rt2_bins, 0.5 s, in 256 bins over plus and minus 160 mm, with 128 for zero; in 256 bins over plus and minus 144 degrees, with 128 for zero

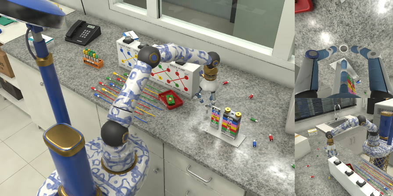R 594 -131 974, 0 0 -100, 47 -88 0, 43, tips 0 -29 146, 26 15 147, -26 15 146. Base. Camera -529 -692 2036, 58 50 -64, 62 -78 -5

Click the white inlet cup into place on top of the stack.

0 128 129 104 128 128 128 177 128 128 128 128 128 128 128 128 128 128 128 128
